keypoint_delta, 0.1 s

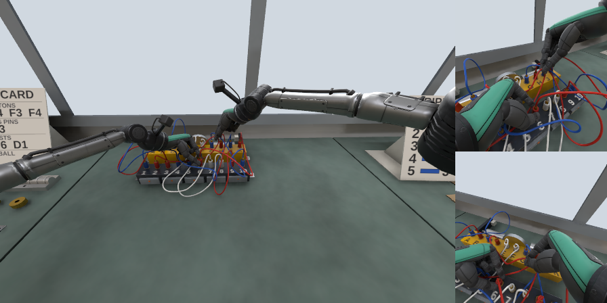R -34 288 504, -49 87 -2, -5 0 100, 0, tips 16 40 126, 17 49 125, 7 45 62, -10 43 56, -22 42 51. L -97 354 456, 60 80 -10, -22 4 -97, 6, tips 15 -28 125, 16 -52 126, 6 -45 63, -10 -43 56, -22 -42 51. Base. Camera 429, 1 58 82, 100 -1 0

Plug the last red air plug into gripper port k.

R500500501500500495500500504t501520493i503485494m500500501r500500500l500500500 L516492496471519513469520502t500487497i502513495m500500500r500500500l500500501 B500500500
